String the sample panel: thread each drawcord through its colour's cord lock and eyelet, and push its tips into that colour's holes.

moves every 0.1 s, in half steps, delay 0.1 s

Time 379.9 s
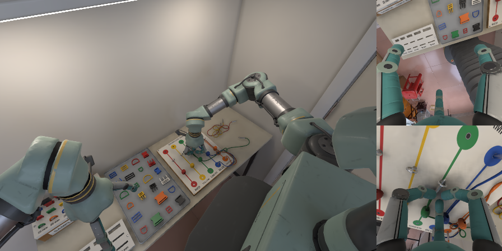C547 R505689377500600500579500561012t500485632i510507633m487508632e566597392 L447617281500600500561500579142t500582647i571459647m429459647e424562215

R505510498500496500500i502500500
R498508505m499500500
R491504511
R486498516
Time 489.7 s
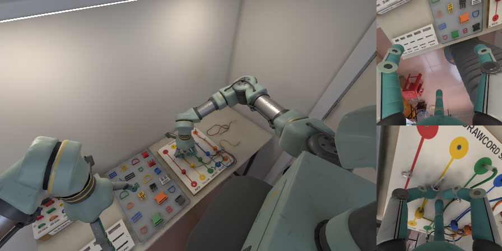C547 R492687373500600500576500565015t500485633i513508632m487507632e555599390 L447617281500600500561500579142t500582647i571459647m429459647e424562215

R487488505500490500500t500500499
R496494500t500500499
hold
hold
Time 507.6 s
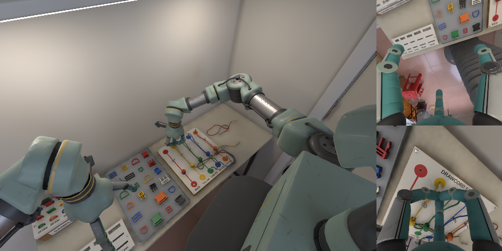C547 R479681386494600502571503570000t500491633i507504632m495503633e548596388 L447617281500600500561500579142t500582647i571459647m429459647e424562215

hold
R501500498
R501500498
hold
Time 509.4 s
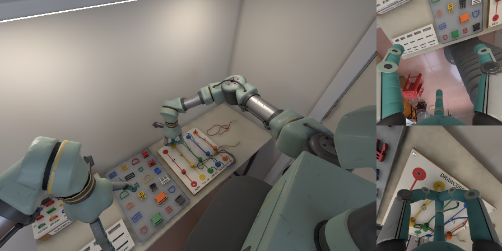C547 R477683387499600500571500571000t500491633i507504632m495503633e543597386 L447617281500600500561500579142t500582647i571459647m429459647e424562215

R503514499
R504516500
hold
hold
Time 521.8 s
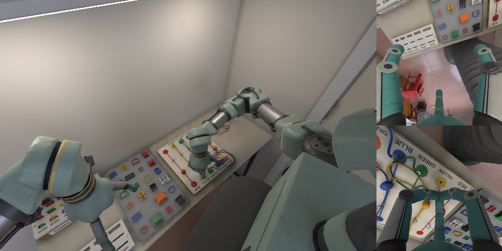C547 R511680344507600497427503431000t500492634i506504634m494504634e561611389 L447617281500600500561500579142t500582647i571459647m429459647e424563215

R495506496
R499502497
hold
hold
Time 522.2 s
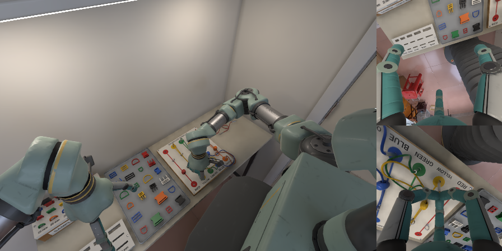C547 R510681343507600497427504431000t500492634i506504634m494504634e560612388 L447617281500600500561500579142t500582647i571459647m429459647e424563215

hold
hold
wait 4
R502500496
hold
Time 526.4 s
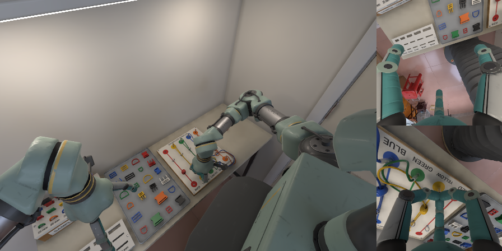C547 R513684343500600500427500431000t500493634i506505634m494505633e565615388 L447617281500600500561500579142t500582647i571459647m429459647e424563215

hold
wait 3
R503504499
R503498499
R503494499
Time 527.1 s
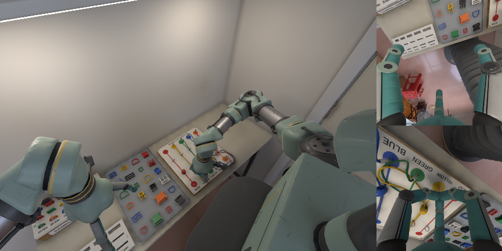C547 R513684342500600500427500431000t500493633i507505633m494505633e565615388 L447617281500600500561500579142t500582647i571459647m429459647e424563215

R503492499
hold
hold
hold
hold
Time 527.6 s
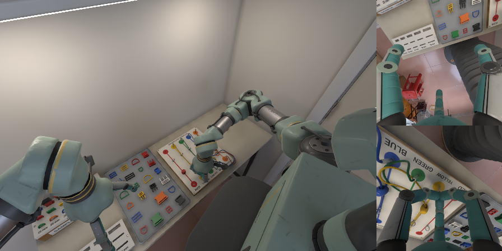C547 R513684343500600500427500431000t500493634i506505634m494505634e565615388 L447617281500600500561500579142t500582647i571459647m429459647e424563215

hold
R501494498t500504496i495496495m505496495
R501490498t500499497i500499497m500499497
R501488498t500493498i506502498m494502498
R501488498t500491499i508504499m492504499
R502488501m492504501
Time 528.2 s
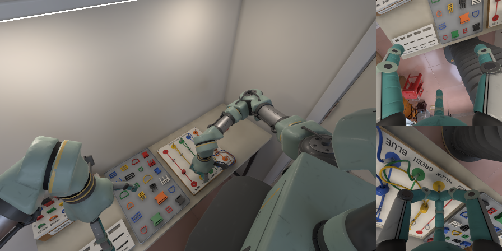C547 R513683342500600500427500431002t500491632i507504632m493505632e565614389 L447617281500600500561500579142t500582647i571459647m429459647e424562215

R502482501m496502501
R508464510500496500500
R517450525500490500500
R534456557500476500500e562448517
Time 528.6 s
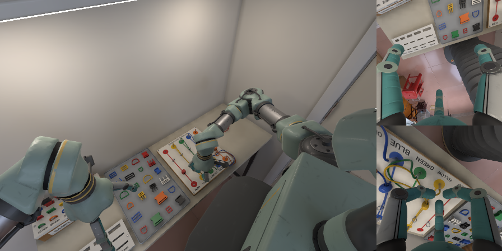C547 R513680343500600500428500431017t500483632i514508632m486508632e565612389 L447617281500600500561500579142t500582647i571459647m429459647e424563215

R552476585500464500500e594446516
R563492605500458500500e614452510
R566500611500456500500e613458502
R565498610500456500500
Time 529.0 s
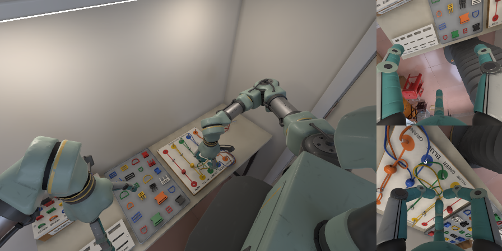C547 R521674356500600500442500418017t500483632i514508633m486508632e580603392 L447617281500600500561500579142t500582647i571459647m429459647e424562215

R565498610500454500500
R564498607500454500500
R565498608502454501500
R565498608502454501500
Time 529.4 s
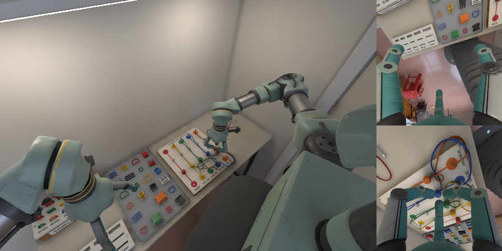C547 R532675377500600499467499406017t500483632i514508633m486508632e599597390 L447617281500600500561500579142t500582647i571459647m429459647e424562215

R565496608503454499500
R563496609501454498500
R563496609500454500500
R564496607502454501500
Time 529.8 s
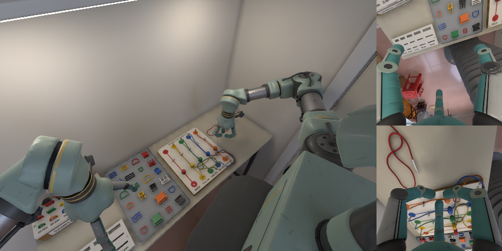C547 R544675397500600500495500400017t500483632i514508633m486508632e610593387 L447617281500600500561500579142t500582647i571459647m429459647e424562215

R565498608502454501500
R564502607503454499500
R563512605503456499500
R555538593503460499500
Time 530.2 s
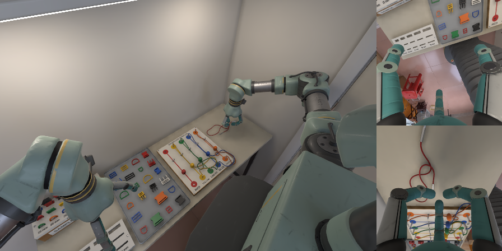C547 R556675417500600499523499403017t500483632i514508633m486508632e615592386 L447617281500600500561500579142t500582647i571459647m429459647e424562215

R545562575502466501500e463518514
R533568554500476500500
R521554536502484501500
R512530516
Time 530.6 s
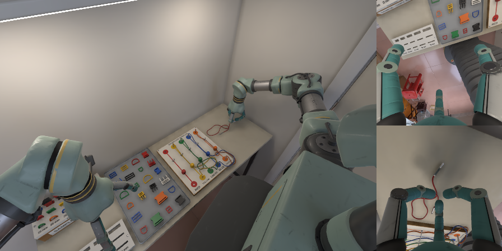C547 R564685433500600499544499410017t500483632i514508633m486508632e610595387 L447617281500600500561500579142t500582647i571459647m429459647e424562215

R505512504
hold
hold
hold
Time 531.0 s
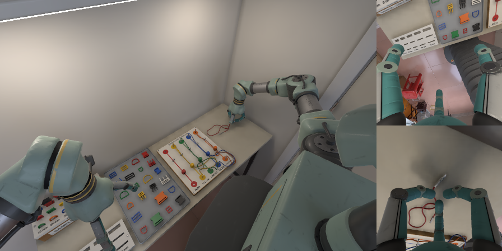C547 R566689435500600500547500412017t500483632i514508633m486508632e608597388 L447617281500600500561500579142t500582647i571459647m429459647e424562215

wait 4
R500494496
hold
hold
hold
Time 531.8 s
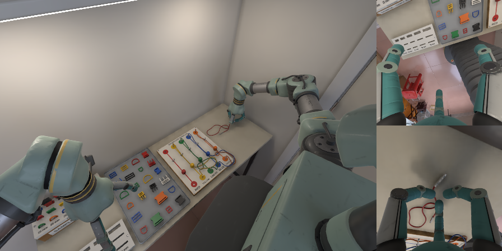C547 R566689435500600500547500412017t500483632i514508633m486508632e608597388 L447617281500600500561500579142t500582647i571459647m429459647e424562215

R506512507505516494500
R509526515509530489500
R509534515511528490500
R505528509508516493500
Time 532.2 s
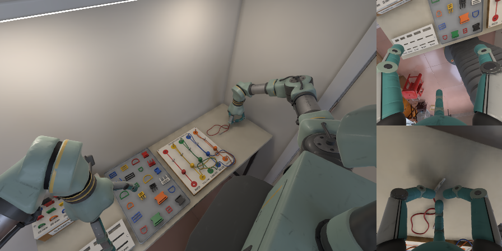C547 R567692437504600503536501407017t500483632i514508633m486508632e606598388 L447617281500600500561500579142t500582647i571459647m429459647e424562215

R503514503503506497500
R501504498
hold
hold
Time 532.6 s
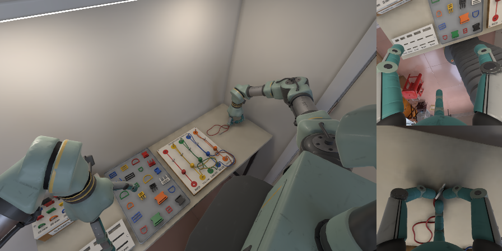C547 R567695438506600505532503405017t500483632i514508633m486508632e604600389 L447617281500600500561500579142t500582647i571459647m429459647e424562215

Rm499501501
Rt500504500i496498500m503499501
Rt500505500
Rt500505500i496498500m503498501
Rt500504500i496497500m503498501
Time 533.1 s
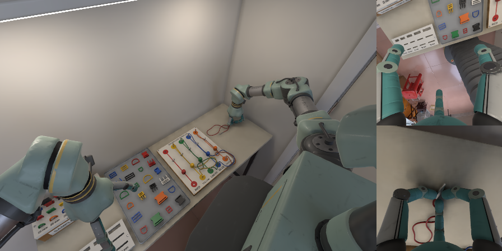C547 R567695438506600505532503405010t500487632i511507633m489507632e604600389 L447617281500600500561500579142t500582647i571459647m429459647e424562215

Rt500504500i496497500m503498501
Rt500499500i496497500m503498501
Rt500501499i499499499m501500500
Rt500504498i496497497m503498498
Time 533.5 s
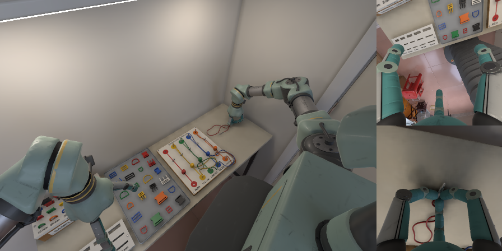C547 R567695438506600505532503405005t500488633i508505633m491505633e604600389 L447617281500600500561500579142t500582647i571459647m429459647e424562215

Rt500505498i496497496m504498497
hold
Rt500504498
R502496496
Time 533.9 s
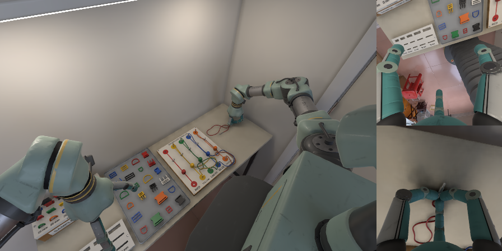C547 R567695438506600505532503405004t500489633i507506633m492506632e604600389 L447617281500600500561500579142t500582647i571459647m429459647e424562215

R502492496
R502488496
R499480497t500503499i498497498m502498499
R499456497
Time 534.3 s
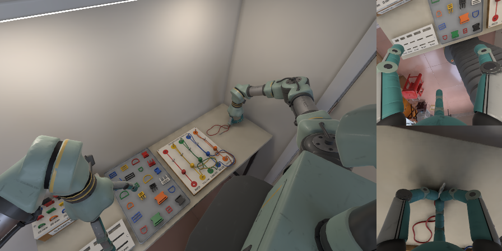C547 R567694438506600505532503405004t500490633i507506632m492506632e604600389 L447617281500600500561500579142t500582647i571459647m429459647e424562215

R499430493500498500500m502498498
R495408476500490500500t500503498
R488406453497480501500
R480430423496464500500i497497497m503497498
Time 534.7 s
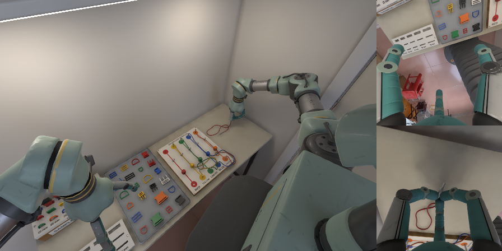C547 R567682436506600505536503407004t500490633i507506633m492506632e608595388 L447617281500600500561500579142t500582647i571459647m429459647e424562215

R472460397496450500500t500504498i496496497
R468482380493442501500m504497497
R465488377495440502500
R466490375493442501500
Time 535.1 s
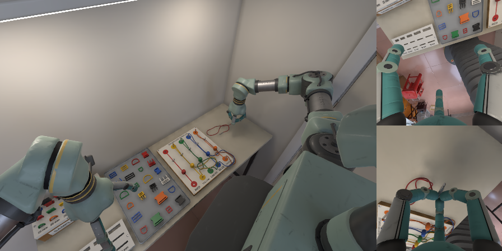C547 R561675418504600504562501422004t500490633i507506633m492506632e617591385 L447617281500600500561500579142t500582647i571459647m429459647e424562215

R466490375495442502500i497496497m503497497
R463490378494442504500t500503498m503497498
R457490380494444504500t500504498m503497497
R447492384495448502500t500503498m503497498
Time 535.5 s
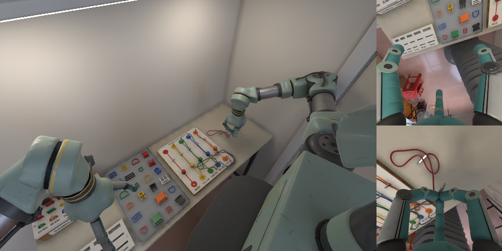C547 R555674396501600502586500450004t500490633i507506633m492506632e620591383 L447617281500600500561500579142t500582647i571459647m429459647e424562215

R435494390497452501500e437506529
R425496398497458501500e415506534
R418498404499462502500e399506536
R412500408499466502500e384510533
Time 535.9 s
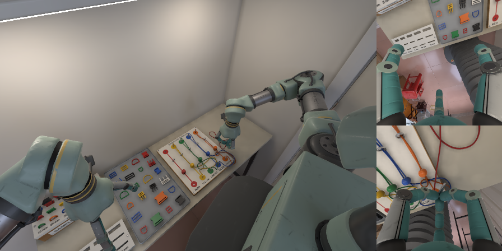C547 R543673377500600500597500477004t500490633i507506633m492506633e611592387 L447617281500600500561500579142t500582647i571459647m429459647e424562215

R410502407500466500500
R409500409498468499500
R409500409500468500500
R411500410499468502500
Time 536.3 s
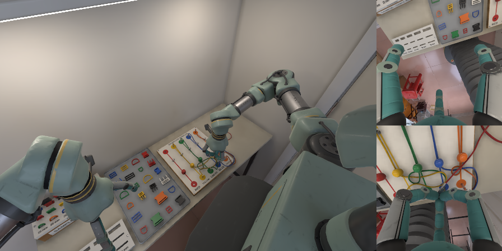C547 R526674360501600500600499498004t500490633i507506633m492506633e588594393 L447617281500600500561500579142t500582647i571459647m429459647e424562215

R411500410499466502500
R411500410500466500500
R410502412500466500500e356508470
R415508416500468500500
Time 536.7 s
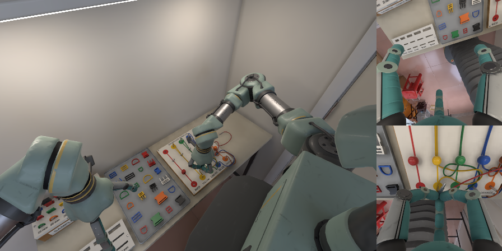C547 R510674344500600500598500519004t500490633i507506633m492505633e562598391 L447617281500600500561500579142t500582647i571459647m429459647e424562215

R424516426499470502500
R451532454499478502500
R479550488499486502500
R503556517
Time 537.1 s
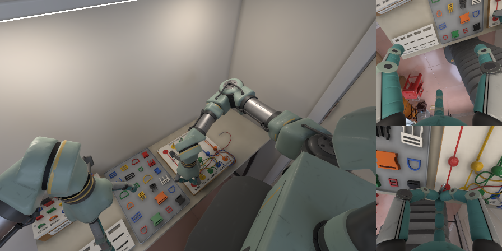C547 R497679333500600500594500535004t500490633i507506633m492505633e541600385 L446617281500600500561500579142t500582647i571459647m429459647e424562215

R511552529
R506536531
R500524529
R495510520
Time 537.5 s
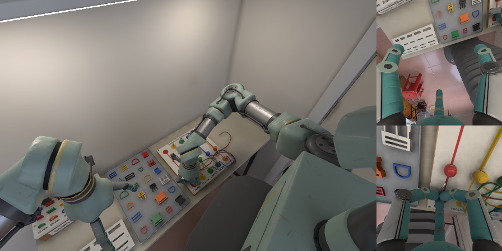C547 R498688337500600500593500537004t500490633i507506633m492505633e544605385 L447617281500600500561500579142t500582647i571459647m429459647e424562215

hold
hold
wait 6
R502500501
hold
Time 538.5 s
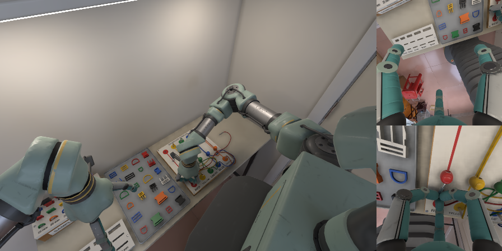C547 R497689339500600500593500537004t500490633i507506633m492505633e545606385 L447617281500600500561500579142t500582647i571459647m429459647e424562215

hold
R503498499
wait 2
R501496498500496500500
R499496497500492500500
R498496499
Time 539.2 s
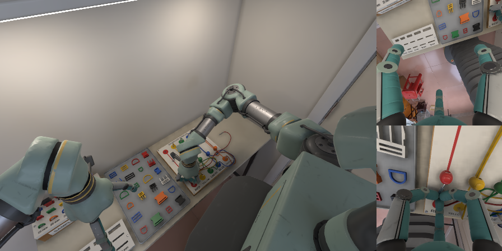C547 R497689339500600500593500537004t500490633i507506633m492505633e545606385 L447617281500600500561500579142t500582647i571459647m429459647e424562215

R497498503500496500500
R498498505
R497498507
R499498508
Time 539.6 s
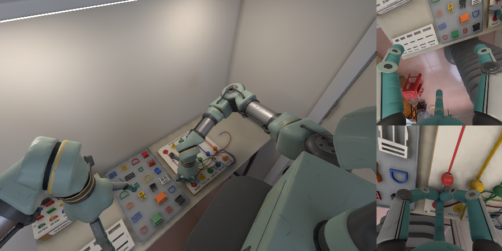C547 R497689340500600500591500541004t500490633i507506633m492505633e545606385 L447617281500600500561500579142t500582647i571459647m429459647e424562215

R500496511
R500496509
R501498507
R500498504
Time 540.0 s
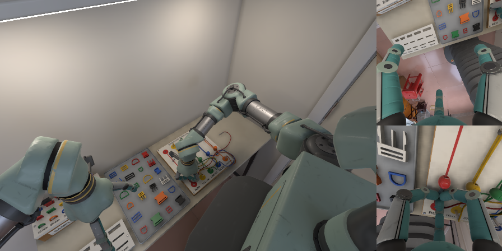C547 R496689342500600500591500541004t500490633i507506633m492505633e546605386 L447617281500600500561500579142t500582647i571459647m429459647e424562215

R498498504
R498498504
R498498504
hold
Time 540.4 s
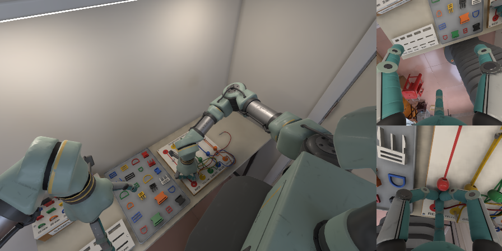C547 R496689343500600500591500541003t500490633i507506633m492505633e546605386 L447617281500600500561500579142t500582647i571459647m429459647e424562215

hold
R501498498
hold
hold
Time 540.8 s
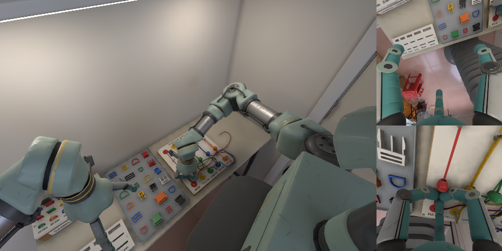C547 R496689343500600500591500541003t500490633i507506633m492505633e546605386 L447617281500600500561500579142t500582647i571459647m429459647e424562215

Ri498497498m502498498
Rt500500499i501499499m500499499
Rt500497500i505501500m496501500
Rt500495500i506502500m495502500
Ri506502500m495503500
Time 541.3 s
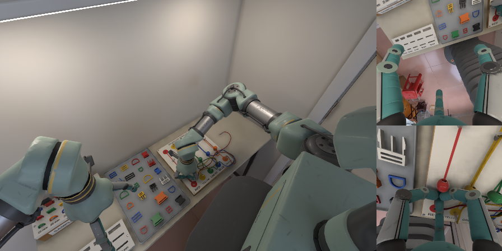C547 R495689343500600500591500541005t500489633i508506632m492505632e546605386 L447617281500600500561500579142t500582647i571459647m429459647e424562215

Ri505502500m497502500
Ri504501500
hold
R505496494500496500500i503500501
R511494481500486500500i502499501
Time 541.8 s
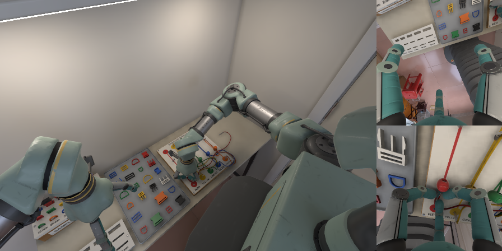C547 R496689343500600500591500541016t500484633i514509632m487508632e546605386 L447617281500600500561500579142t500582647i571459647m429459647e424562215

R519494473500476500500
R522496479500468500500i499499500
R521500492500468500500i498500500
R518502504500470500500
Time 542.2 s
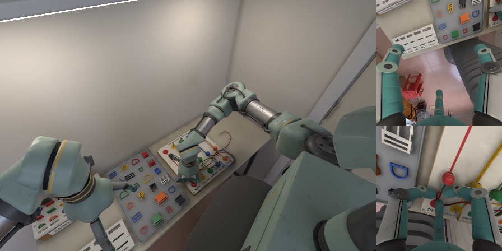C547 R498688339500600500586500551017t500484633i516508633m487508632e545604385 L447617281500600500561500579142t500582647i571459647m429459647e424562215

R515502507500478500500
R510506507500486500500i499500500
R503508508
R493506515
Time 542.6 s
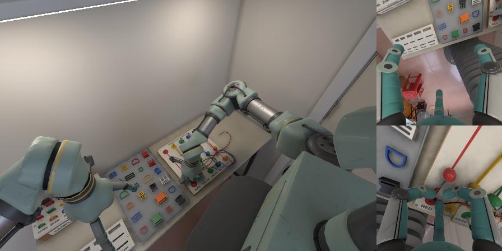C547 R500689340500600500577500564016t500484633i514508633m487508632e546603386 L447617281500600500561500579142t500582647i571459647m429459647e424562215

R488502521
R487496525
R489496526
R488494523
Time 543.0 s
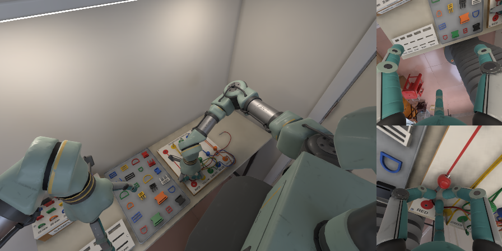C547 R499690344500600500576500565015t500485632i513508633m487508632e547603386 L447617281500600500561500579142t500582647i571459647m429459647e424562215

R492490518
R499480506
R500470500
R495462502500496500500
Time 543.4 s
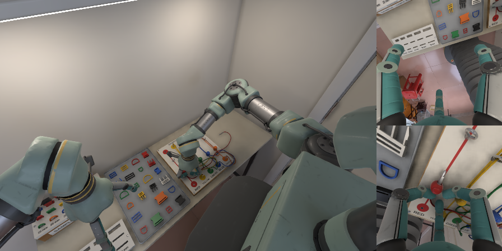C547 R497689347500600500576500564015t500484633i513508633m487508632e548601387 L447617281500600500561500579142t500582647i571459647m429459647e424562215

R484464510500492500500
R477476516500490500500
R476490515500490500500
R484498510
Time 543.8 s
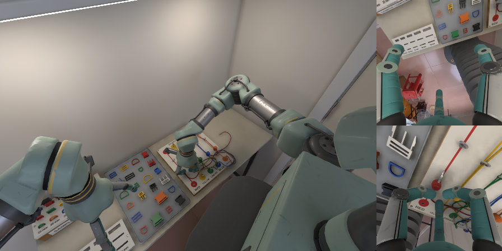C547 R495683349500600500574500567015t500484633i513508633m487508632e547597387 L447617281500600500561500579142t500582647i571459647m429459647e424562215

hold
hold
hold
hold
hold
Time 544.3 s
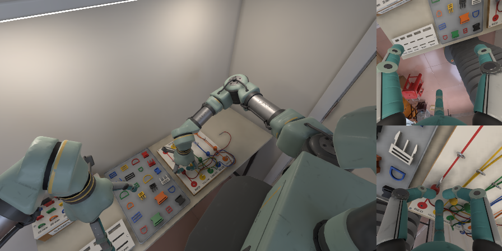C547 R492683350500600500572500569015t500484633i513508633m487508632e546597387 L447617281500600500561500579142t500582647i571459647m429459647e424562215

hold
R490512507502484501500t500499500i501500500m499500500
R480526515502470501500
R480534515500472500500
R489530510500484500500
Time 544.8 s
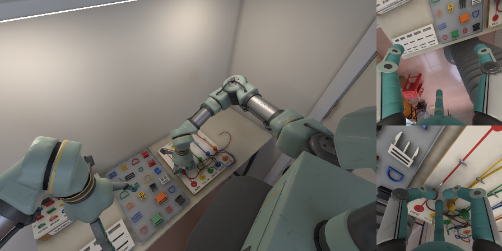C547 R490686352500600500564500577016t500484632i514508633m486508632e545597386 L447617281500600500561500579142t500582647i571459647m429459647e424562215

R499520502
hold
hold
hold
